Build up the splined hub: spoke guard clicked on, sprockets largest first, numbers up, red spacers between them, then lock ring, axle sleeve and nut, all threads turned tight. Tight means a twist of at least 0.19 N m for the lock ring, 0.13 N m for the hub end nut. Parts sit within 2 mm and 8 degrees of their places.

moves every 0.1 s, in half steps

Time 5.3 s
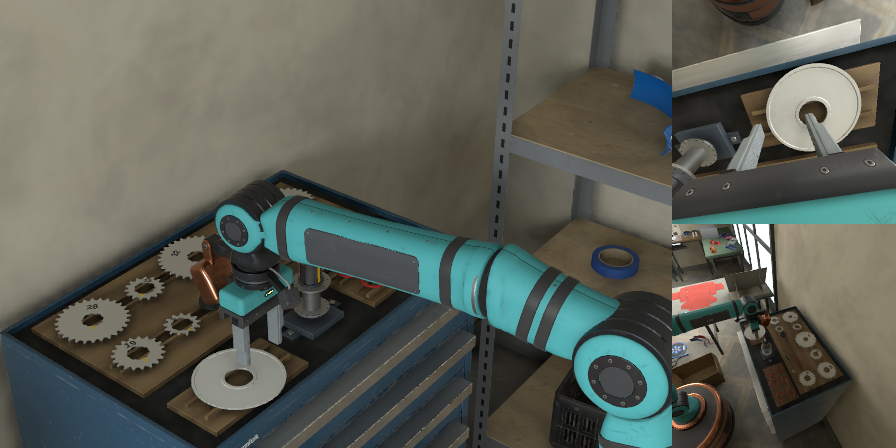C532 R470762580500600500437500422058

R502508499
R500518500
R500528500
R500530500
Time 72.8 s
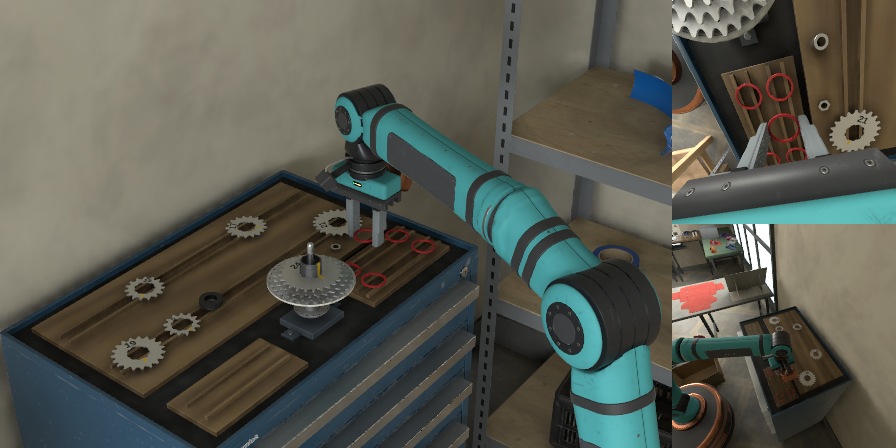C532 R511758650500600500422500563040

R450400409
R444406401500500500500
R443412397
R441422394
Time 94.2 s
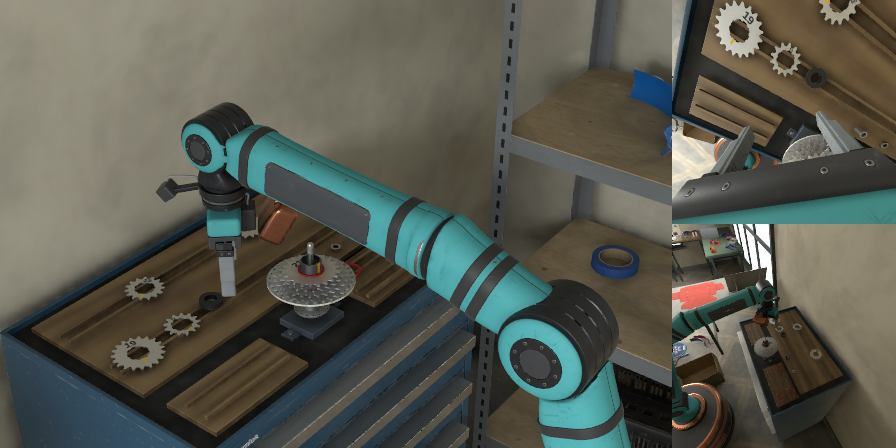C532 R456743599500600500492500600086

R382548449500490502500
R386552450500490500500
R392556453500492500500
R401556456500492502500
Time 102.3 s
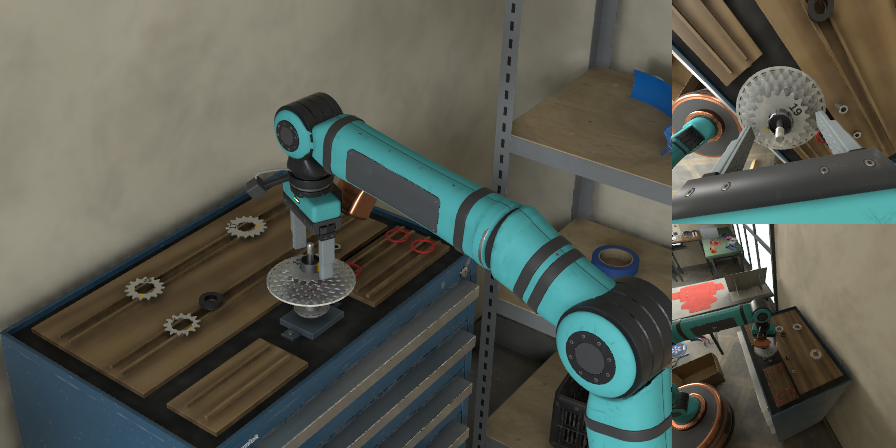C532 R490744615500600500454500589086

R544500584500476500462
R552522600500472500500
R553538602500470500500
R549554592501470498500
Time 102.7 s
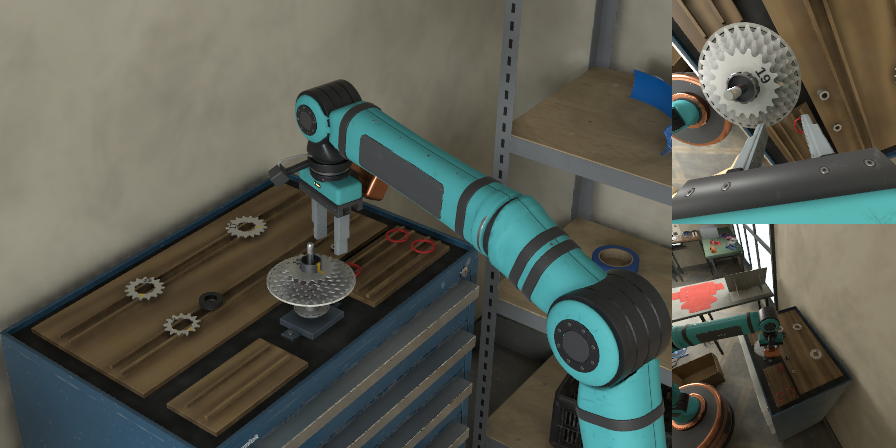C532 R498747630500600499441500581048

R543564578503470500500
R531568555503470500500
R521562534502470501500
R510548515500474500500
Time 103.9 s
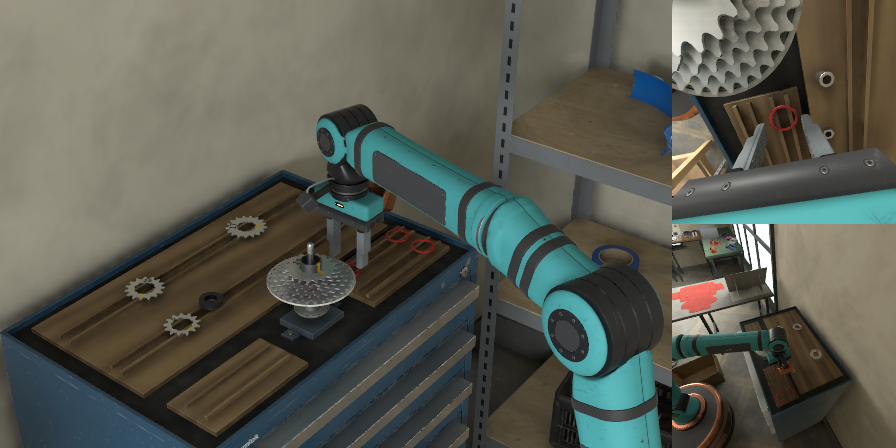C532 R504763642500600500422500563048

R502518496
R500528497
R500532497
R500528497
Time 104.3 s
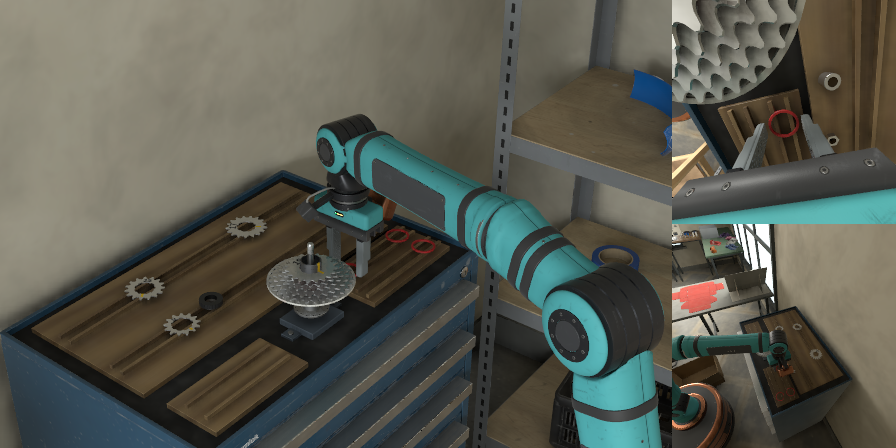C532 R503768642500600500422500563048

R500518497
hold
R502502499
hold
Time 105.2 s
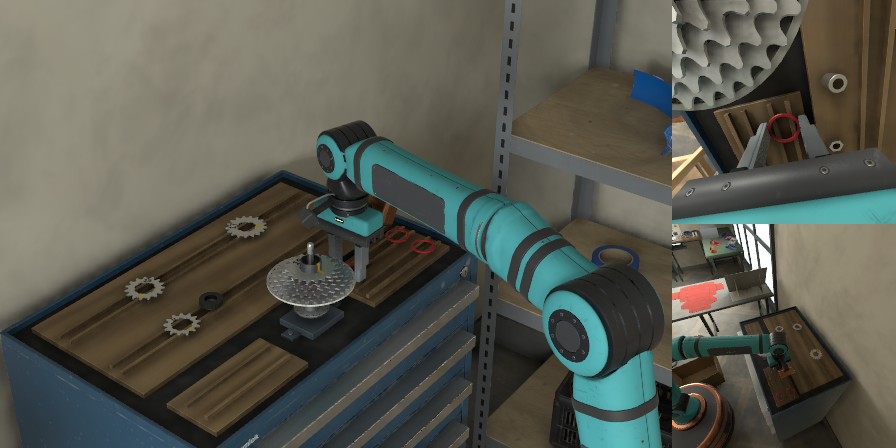C532 R504770642500600500422500563040

R500480497
R497460490
R491434476
R482410458
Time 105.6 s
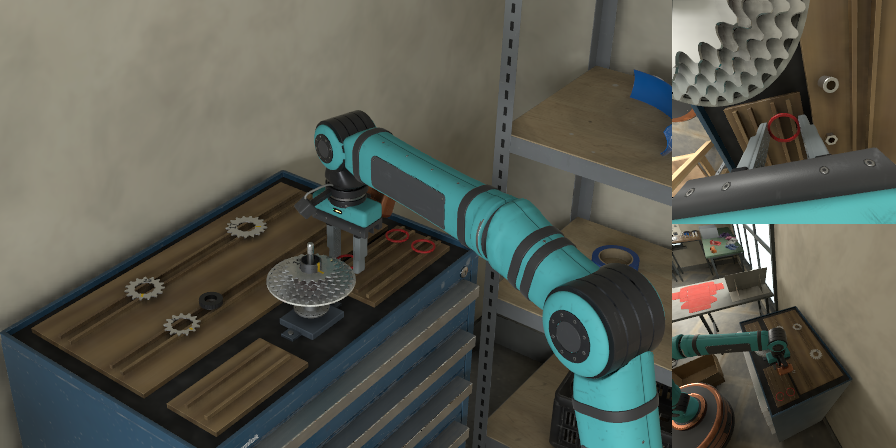C532 R503763640500600500422500563040

R474392442
R467386427
R462384418
R460394412
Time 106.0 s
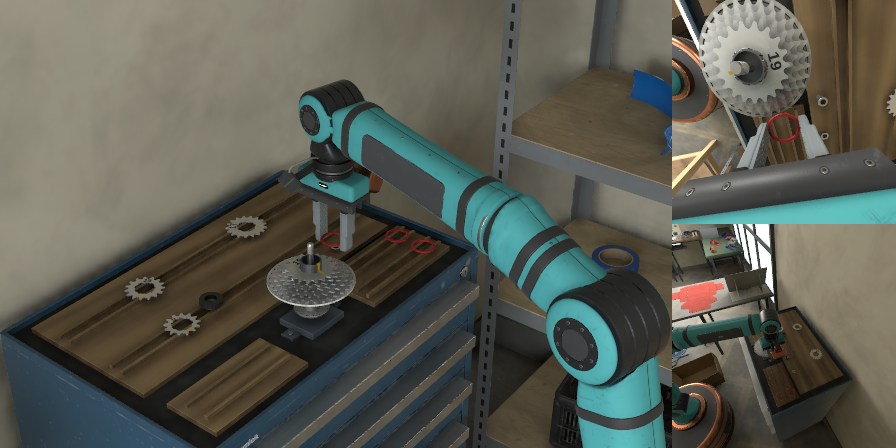C532 R498747631500600501422500563040

R460408412
R463432416
R467462427
R476498445
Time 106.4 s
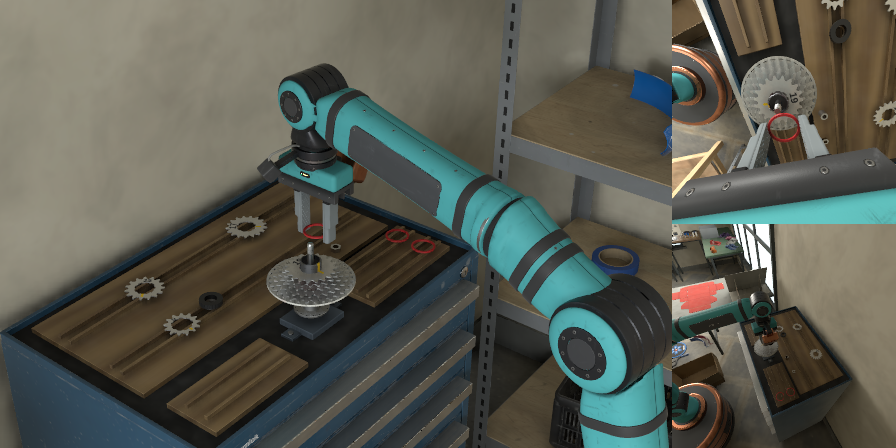C532 R491734616500600501422500563040

R483532463
R492546478
R497542487
R499528493
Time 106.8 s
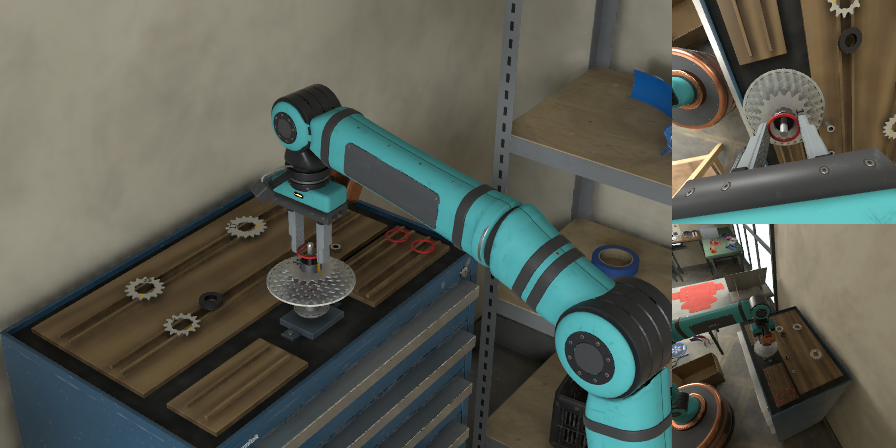C532 R489741612500600500422500563040

hold
hold
R503500497
R503498497
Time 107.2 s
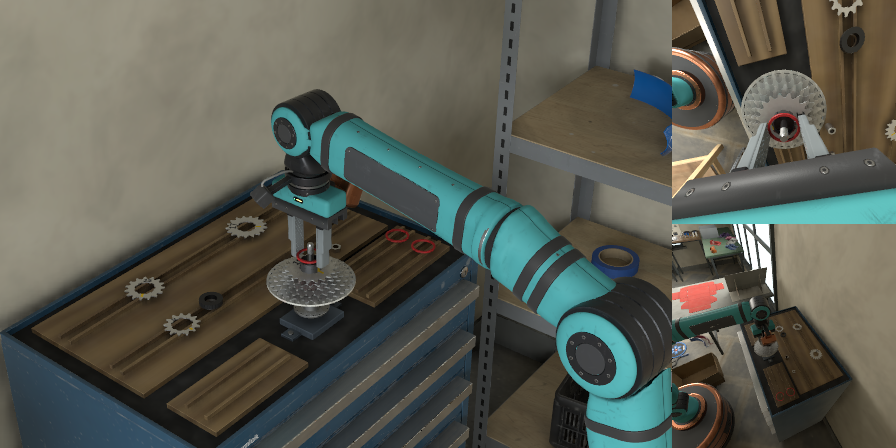C532 R489743612500600500422500563040

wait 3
R502498499
R502500499
R502506499
R500510497
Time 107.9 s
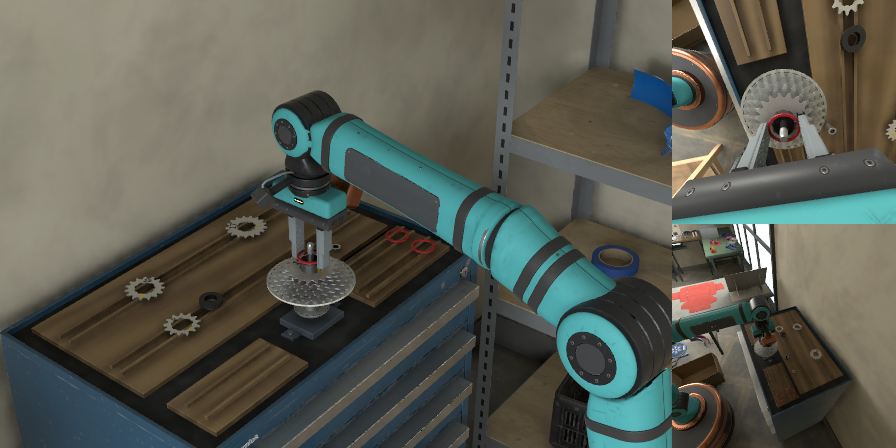C532 R489744613500600500422500563040

R502512496
R502510496
R503508497
R502506499
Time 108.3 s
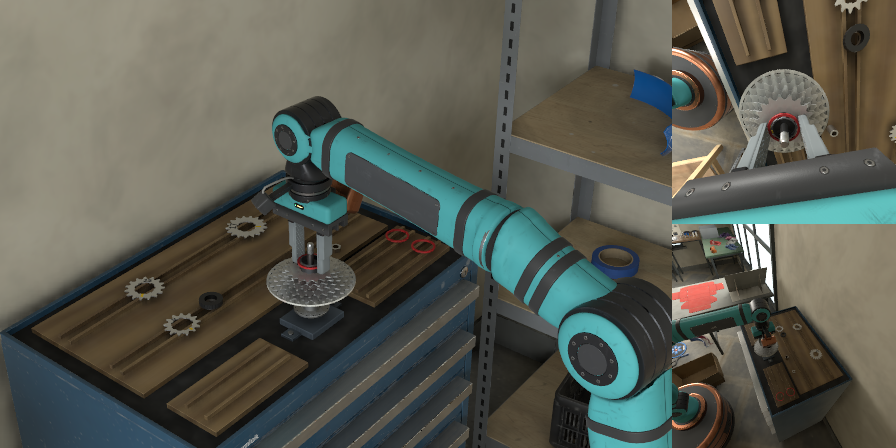C532 R489746612500600500422500563040

hold
R500500497500500500510
R502498496500500500507
hold
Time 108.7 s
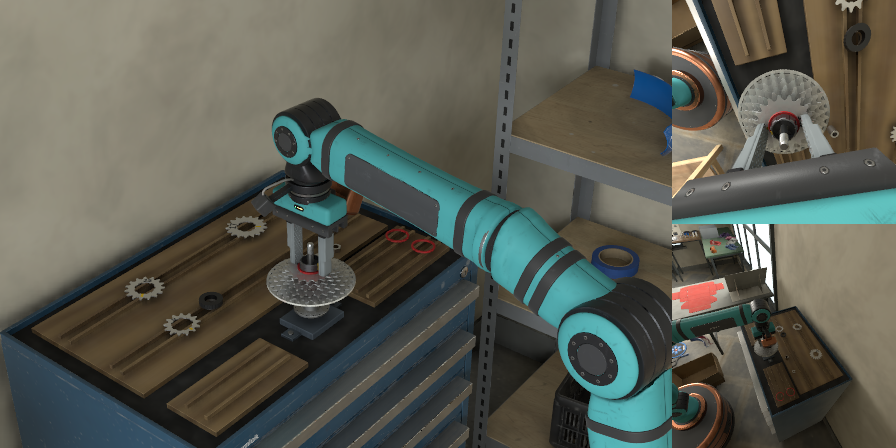C532 R489746613500600500422500563047

hold
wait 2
R502486499
R502474499
R498450501502496499500
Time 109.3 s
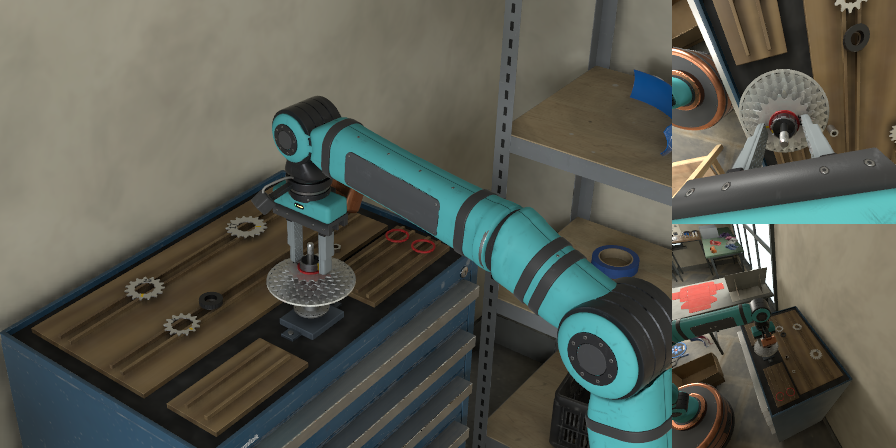C532 R489746613500600500422500563047

R496430508503492497500
R487424526505486496500
R478432547506482495500
R465456576506478495500
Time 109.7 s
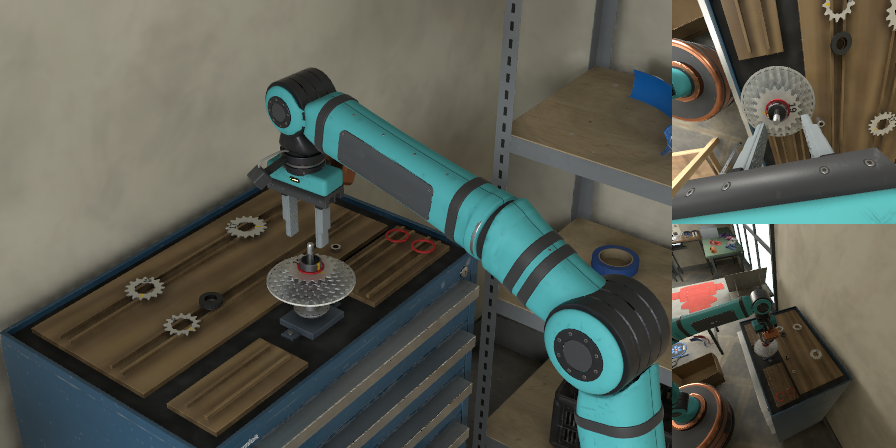C532 R487734616502600502418500558047

R455480600508476494531
R448504613509476496500
R446522619510476497500
R445536618510476497500
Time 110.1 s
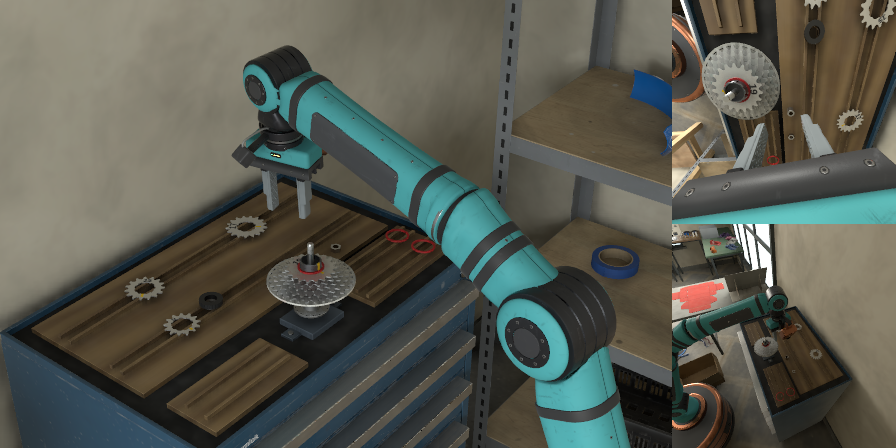C532 R479733634504600507411500546047

R446546618509476495500
R448554615509476496500
R449558614510476498500
R451562611510476498500
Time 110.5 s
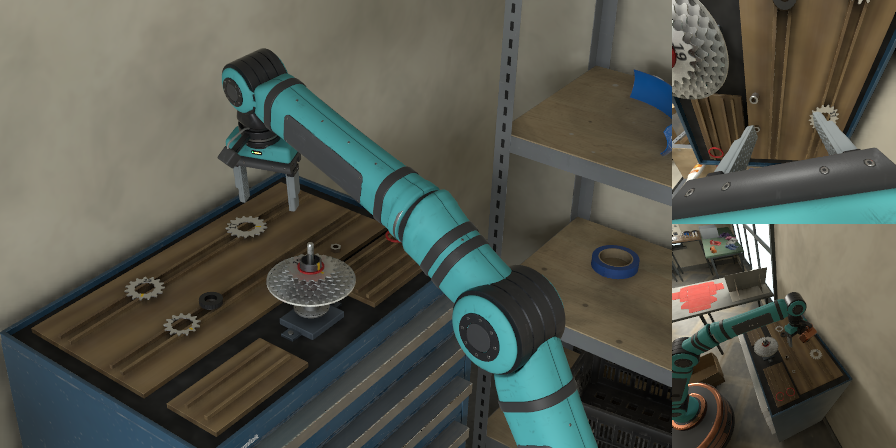C532 R470741653505599512406500533078

R451564608510476499500
R454568600510476499500
R457568593512478499500
R466562576512478499500
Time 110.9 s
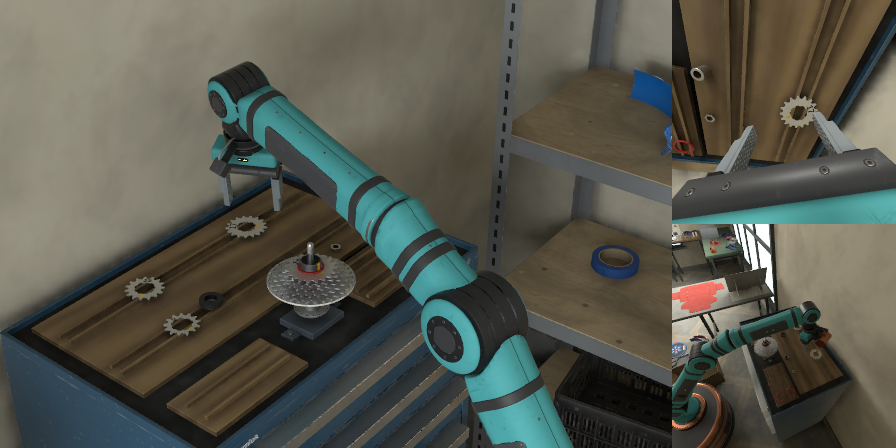C532 R462751669504598517402500521078

R475554558510478498500
R486542535508480499500
R492530515508484499500
R498516504
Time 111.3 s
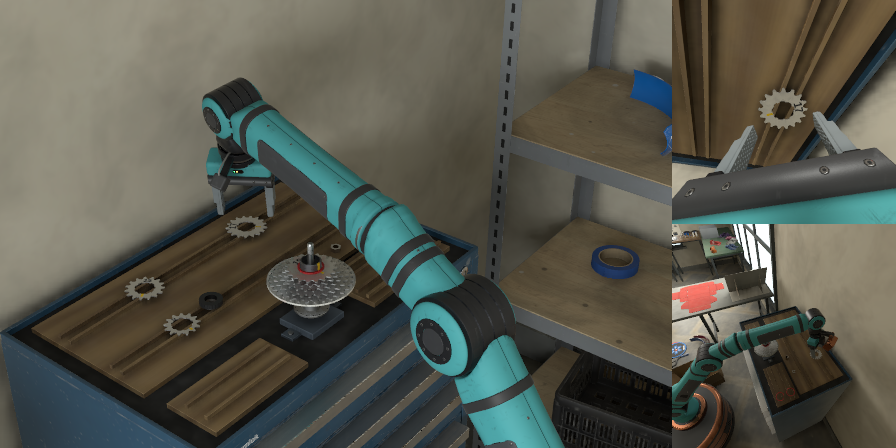C532 R458761679502597523400500508078

R500504498
hold
hold
hold
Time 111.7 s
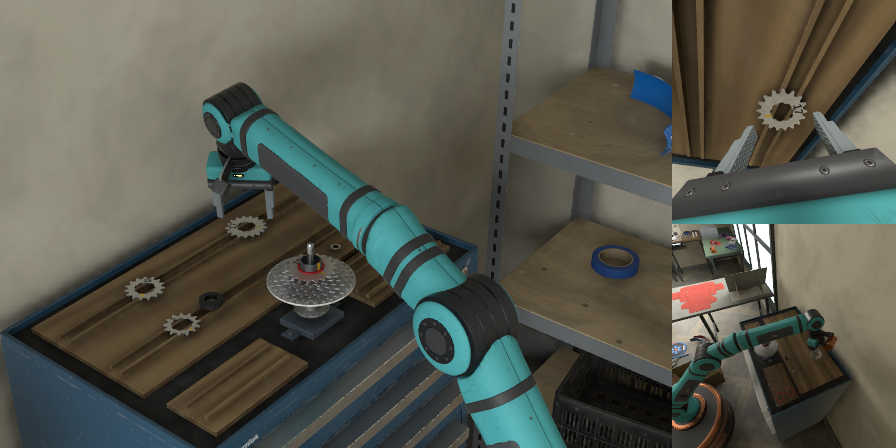C532 R458762679502597524400500506078

hold
R502506498
R502516498
R502526498
R502530498
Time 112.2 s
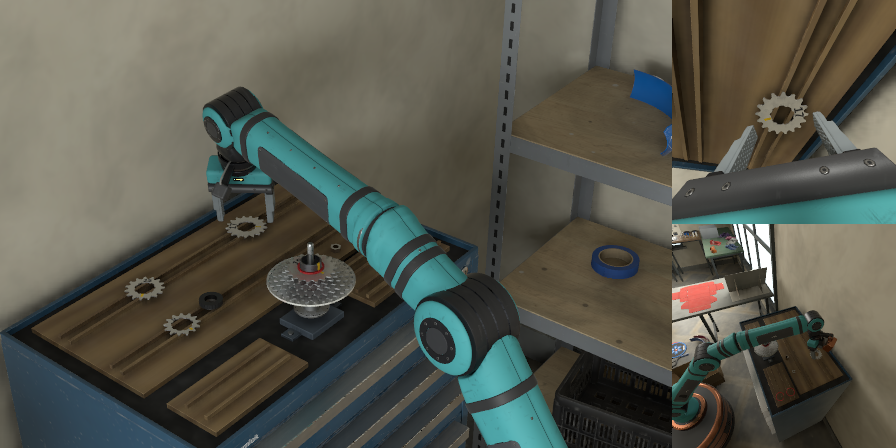C532 R458765679502597524400500506078

R502526496
R502518498
hold
hold
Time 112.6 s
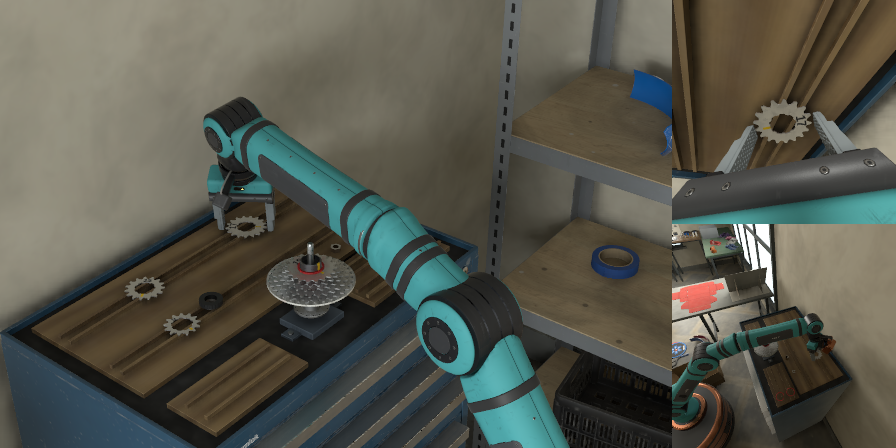C532 R458769679502597524400500507078

hold
R502496496500500500460
R502496496500500500460
R502496496500500500460
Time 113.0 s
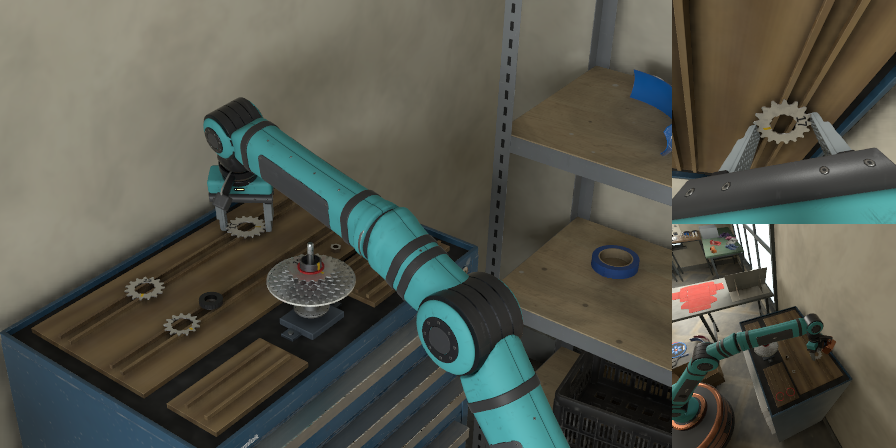C532 R458769679502597524400500507071

R502496498500500502490
R502494498500500502490
R502486498500500500490
R502472494
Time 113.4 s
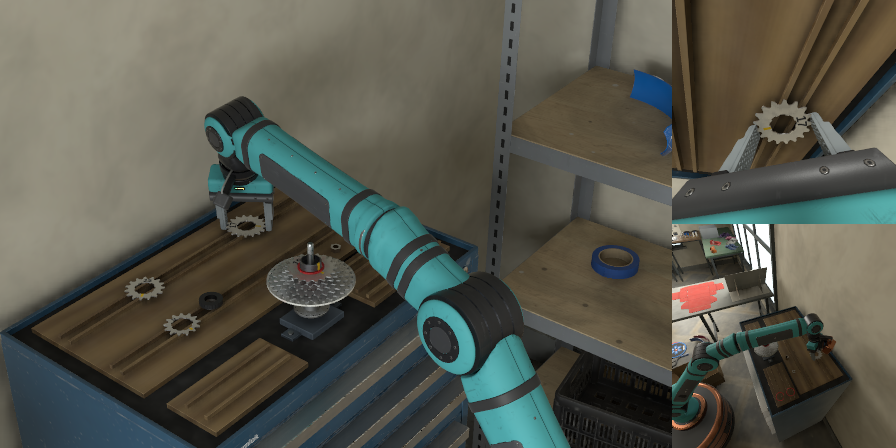C532 R458768679502597524400500507071

R509452481500502500500
R518434463500508500500
R530418440500514500500
R540410419500518500500
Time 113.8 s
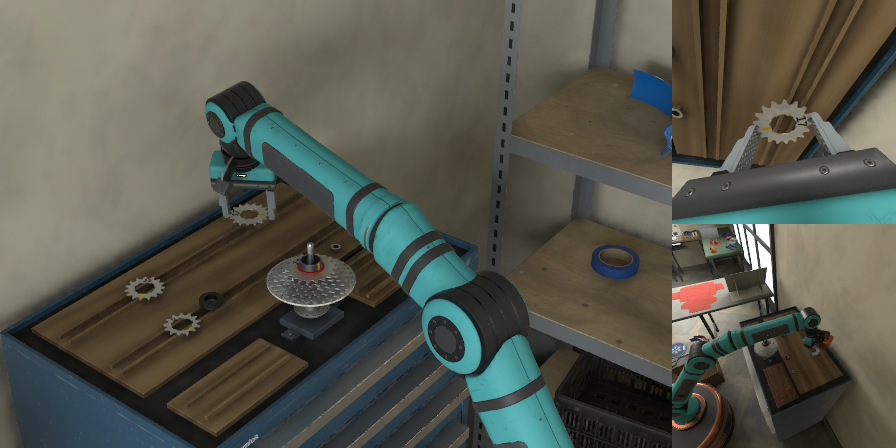C532 R460760675502597524401500510071

R547410405500522500500
R551412397500524500500
R552416392500524500500
R554422389500524500500
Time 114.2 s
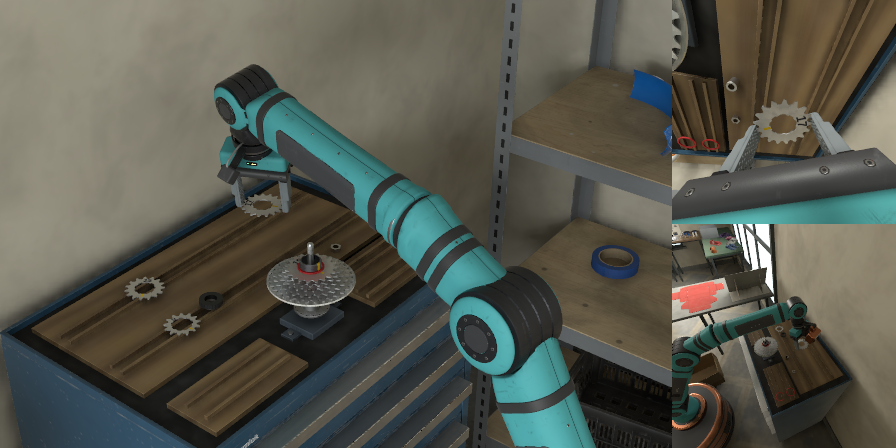C532 R469744656506597524403500525071

R555426386500522500500
R558430385500524500500
R557438380500524500500
R558446379499524498500
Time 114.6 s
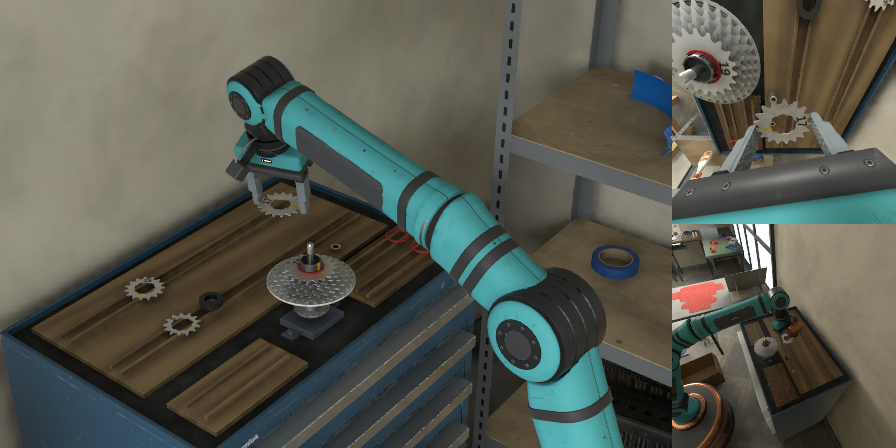C532 R478734638509597523407499538071

R559460379497522499500
R558476382497522499500
R551504397500524500500
R542528414500524500500
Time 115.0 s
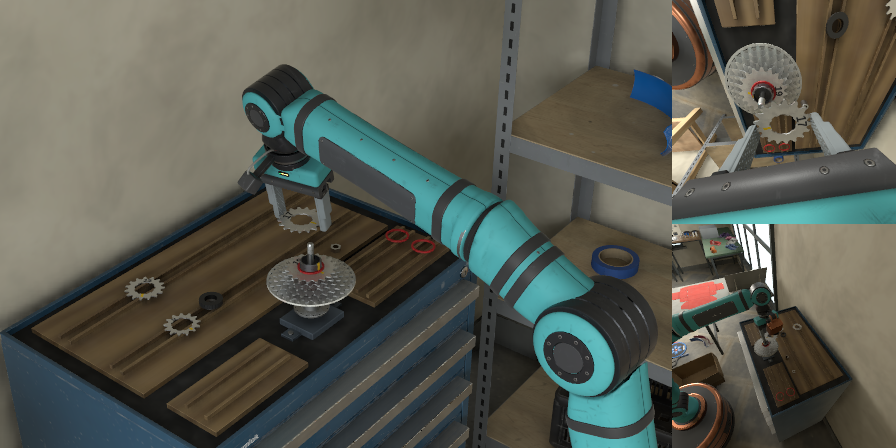C532 R486730621512597522412500548071

R527550442500524500500
R516560465498522501500
R508552483498520501500
R504536492500516500500
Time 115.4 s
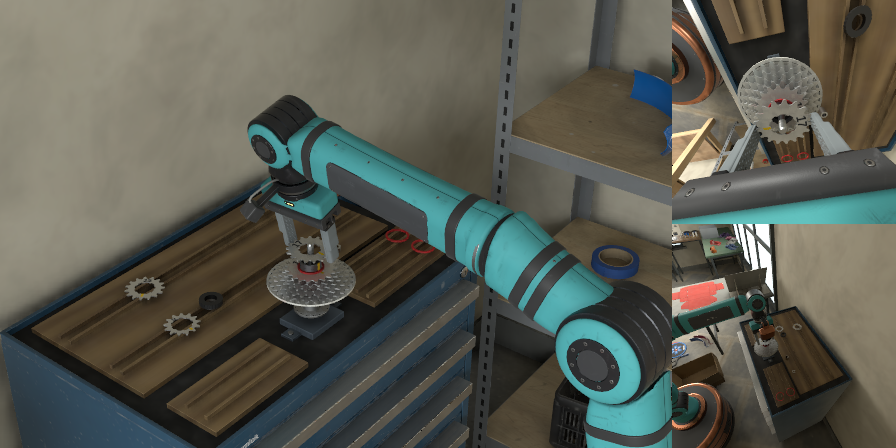C532 R489740614514597519420500560071

R504518495
hold
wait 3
R502498499
R502500499
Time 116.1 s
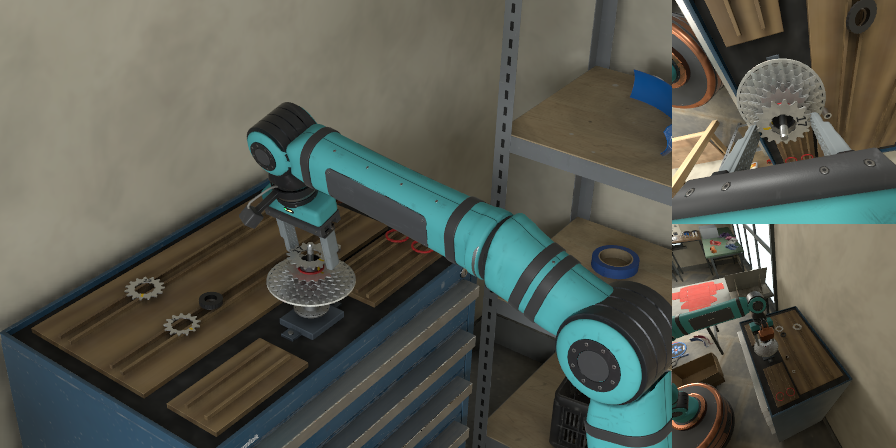C532 R490742613515597519422500562071

R502502499
R502506499
R500510497
R502512496
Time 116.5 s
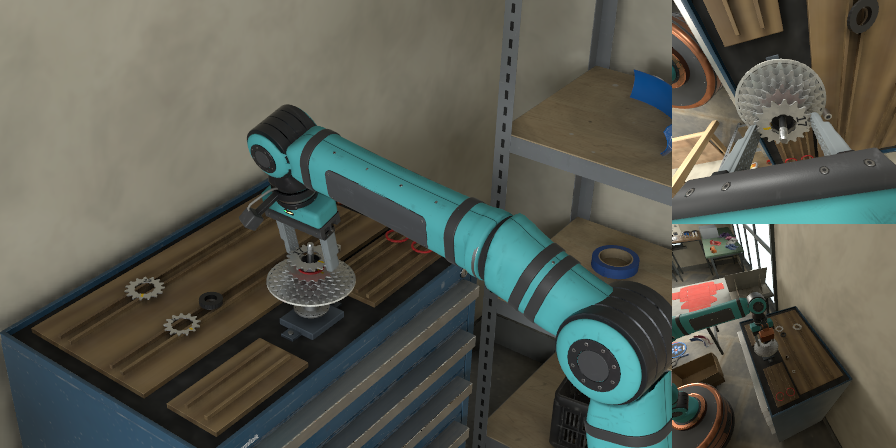C532 R490743614515597519422500562071

R502512496
R503508498
R502504499
hold
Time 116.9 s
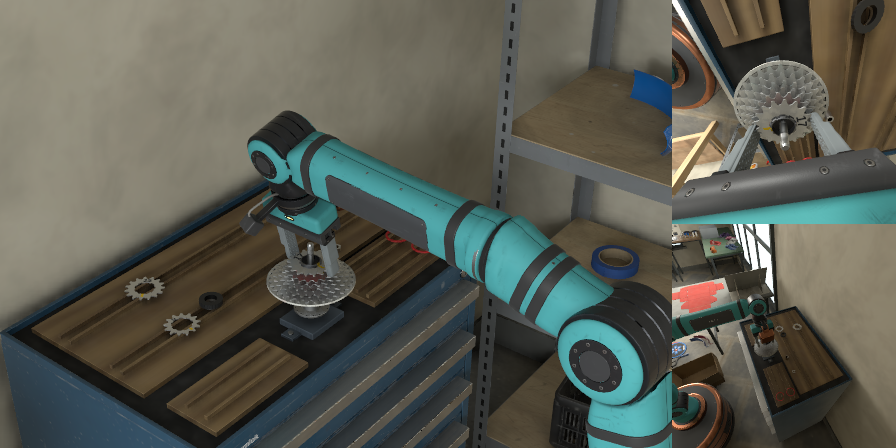C532 R490746614515597519422500562071

R500498497500500500510
R500498497500500500508
hold
hold
hold
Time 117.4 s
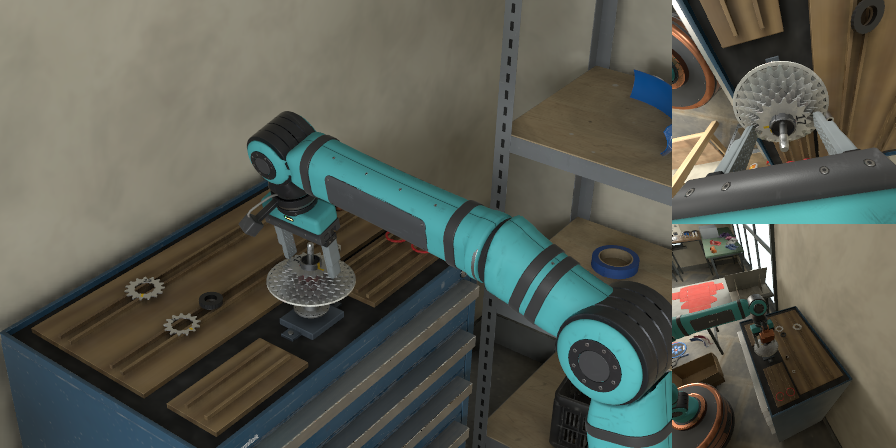C532 R489746614515597519422500562079

hold
R504488499
R507480502
R521476517498500501500
R539482536497500502500
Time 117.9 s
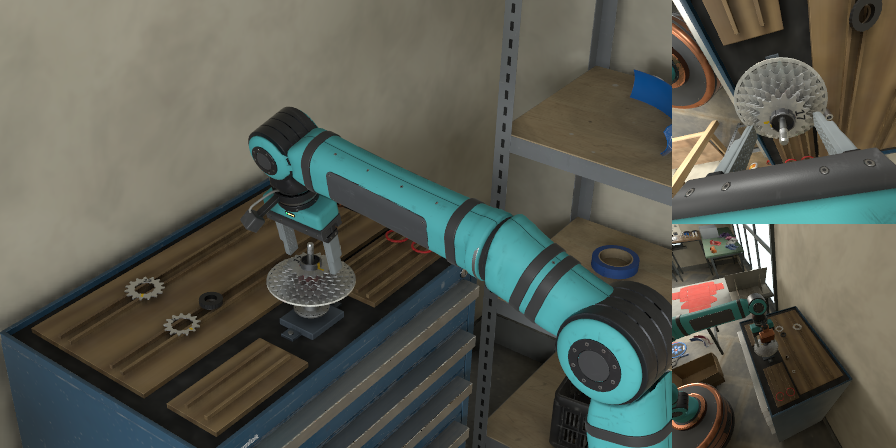C532 R490744615515597519422500562079

R563492560494500505500
R579504577492500506466
R590514587491500507500
R593522592492500506500
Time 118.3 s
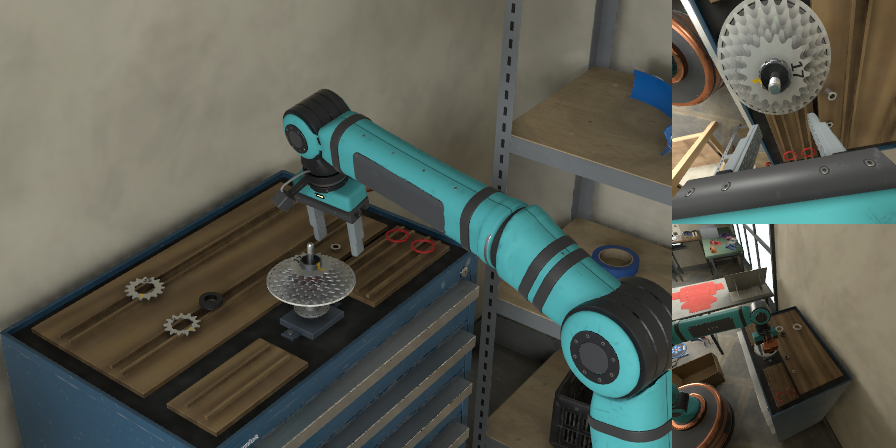C532 R502744626512598515422500562053

R596528592492500506500
R597532594492502506500
R596536592491502507500
R594538592492500509500
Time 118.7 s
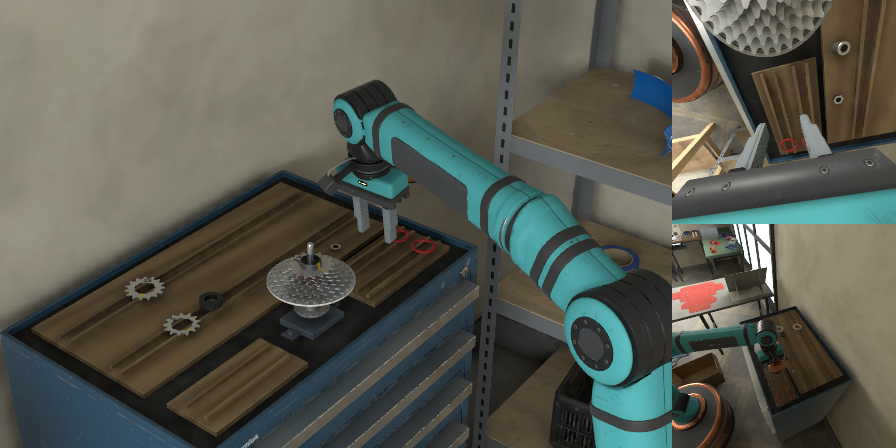C532 R517750642508599509422500563045

R590540587493500508500
R582542580492500506500
R570542565492500506500
R554542551492500506500
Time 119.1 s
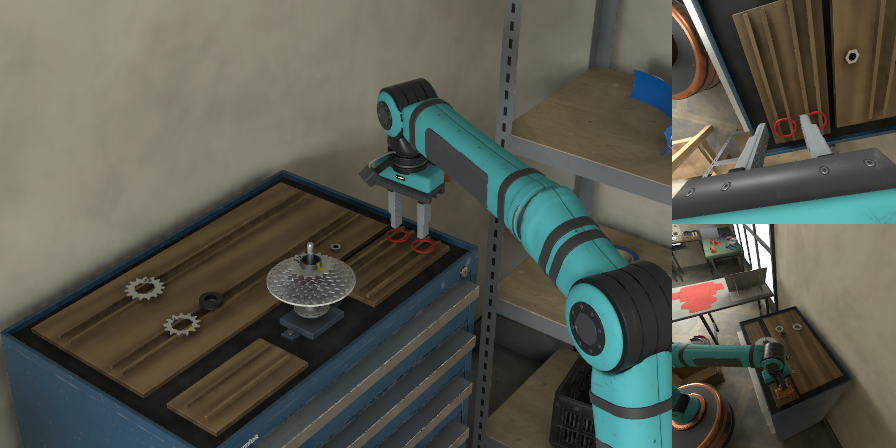C532 R530756655504600505422500563045

R535536531492500506500
R520526515
R508514504497500503500
hold
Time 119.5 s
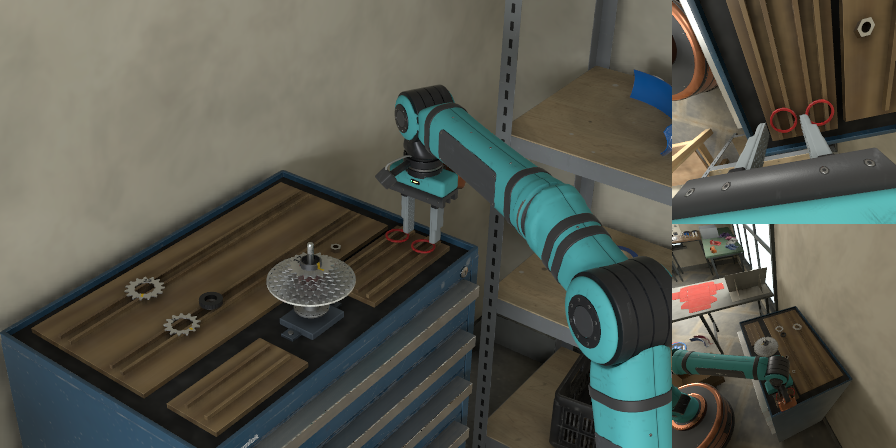C532 R535762660500600500422500563045

hold
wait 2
R502498499
R504502499
R506508501
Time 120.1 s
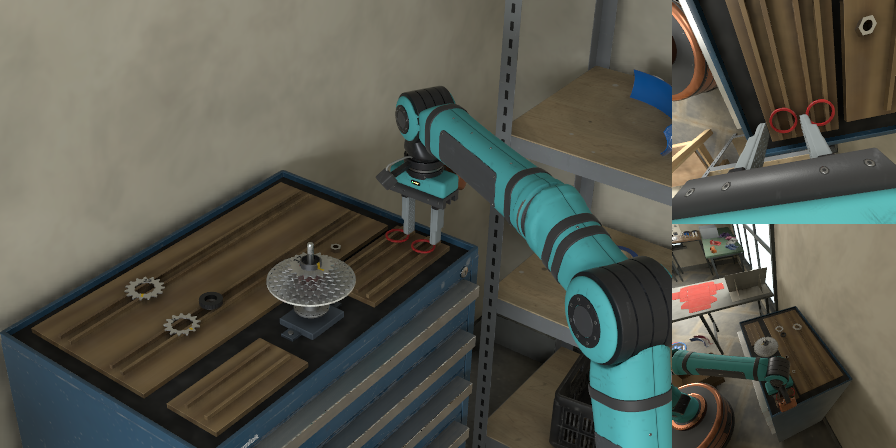C532 R536763661500600500422500563045

R506514501
R504522499
R503530497
R503528497
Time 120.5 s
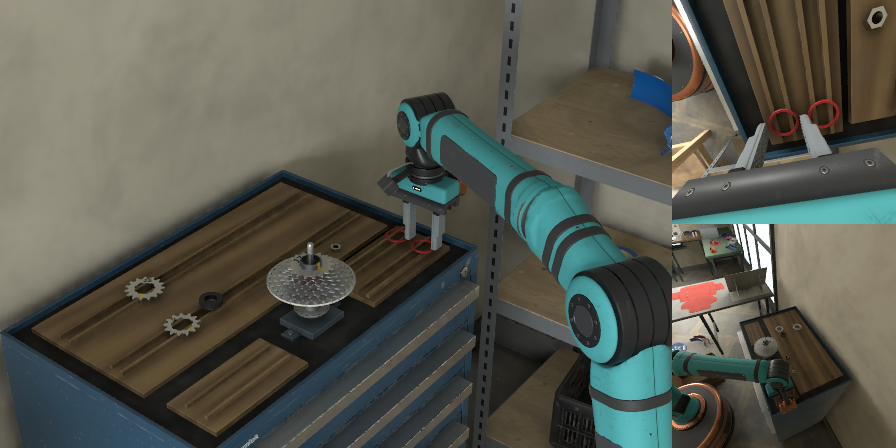C532 R536766661500600500422500563045

R503520497
hold
R500502497
hold
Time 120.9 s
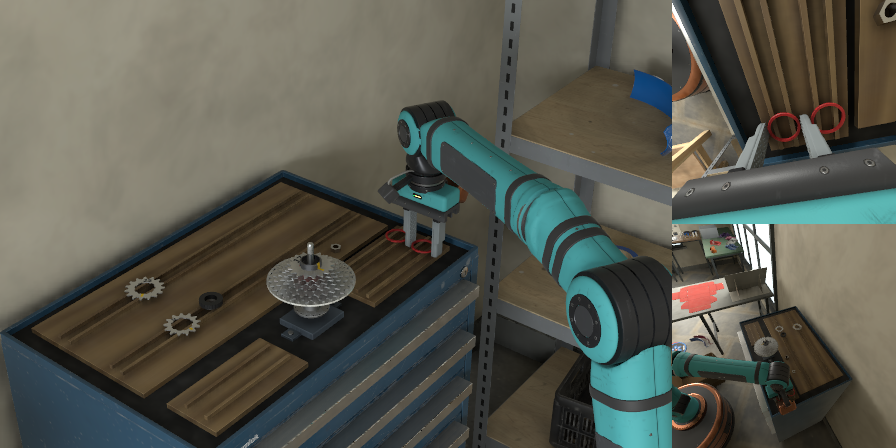C532 R536770661500600500422500563045

R500498497500500500460
R502498499500500500460
R502498499500500500460
hold
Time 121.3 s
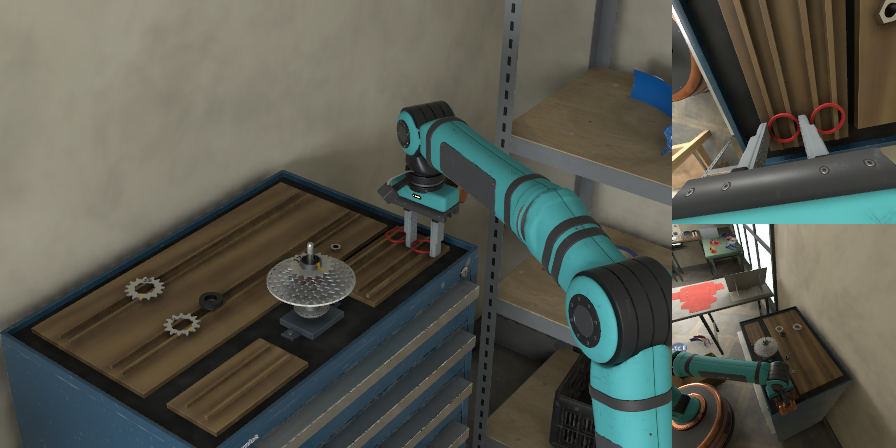C532 R536770661500600500422500563040

R500496497
R502488496
R502474496
R495450491501492502500
R486430483501484502500
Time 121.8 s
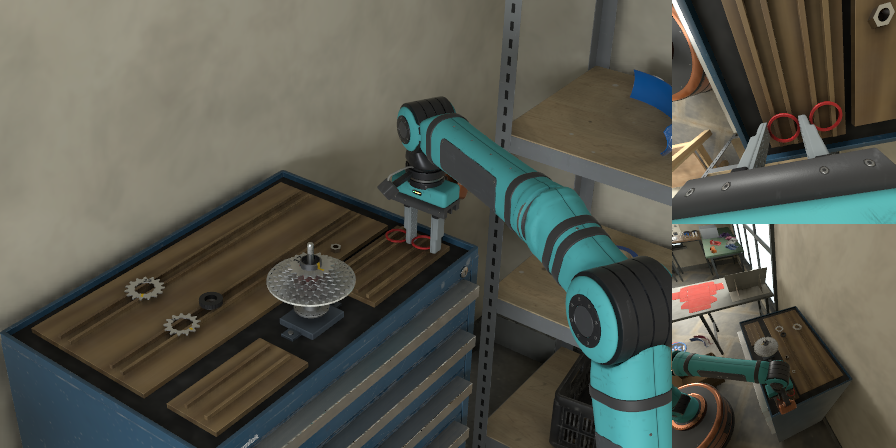C532 R536767661500600500421500562040

R471410467500470500500
R457402452500460500500
R444400439500452500500
R434404428500450500500
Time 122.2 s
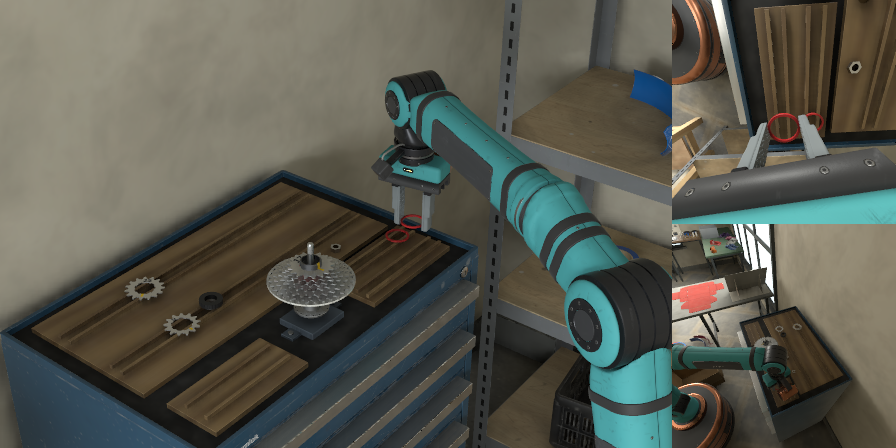C532 R530752654500600500411500545040

R428412422500450500500
R423420417500450500500
R419430413498450501500
R417438409498450500500
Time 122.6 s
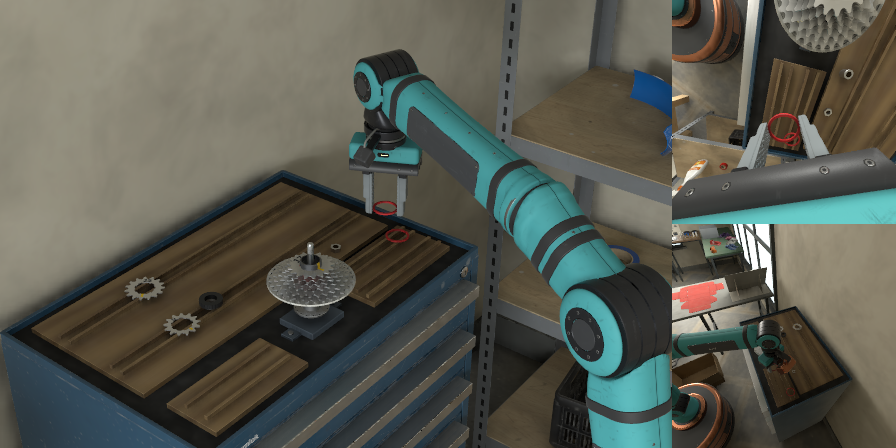C532 R517739641501600501401501517040

R415446407498450502500
R412454406500450502500
R411470404500450502500
R412486406500450500500
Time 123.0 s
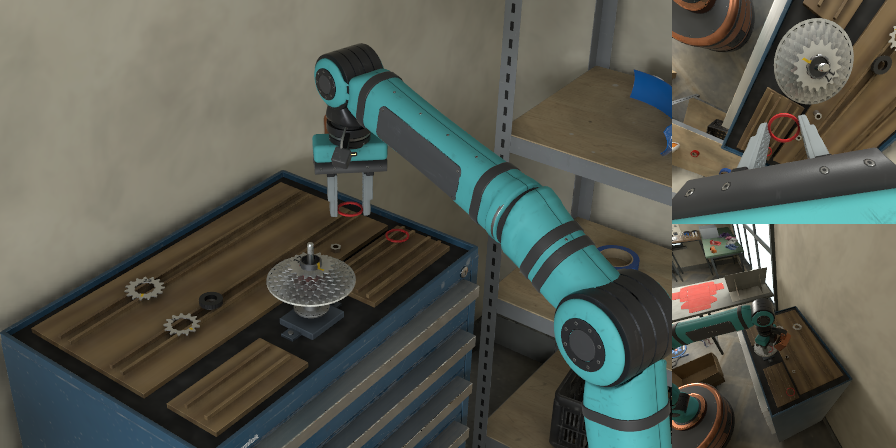C532 R504731628500600501400500492040

R422514414498450500500
R434536428498450502500
R455552451499450502500
R473558469499452502500
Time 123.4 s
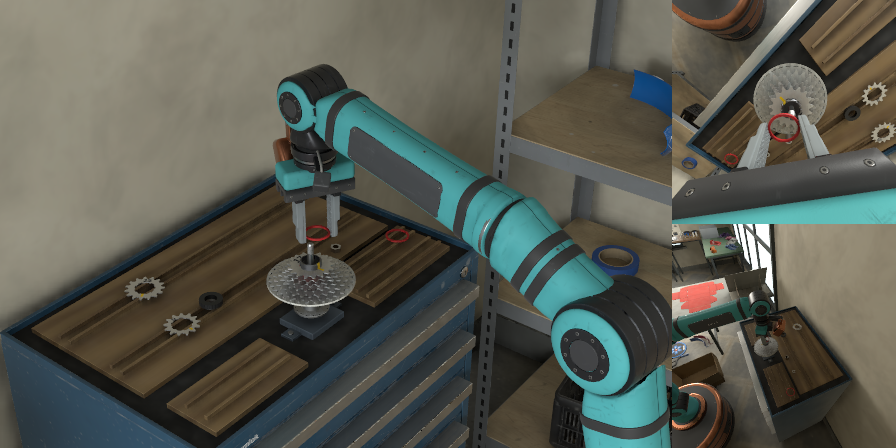C532 R490735614500600500408500460040

R487548484499458502500
R496534491500468500500
R500518496500480500500
hold
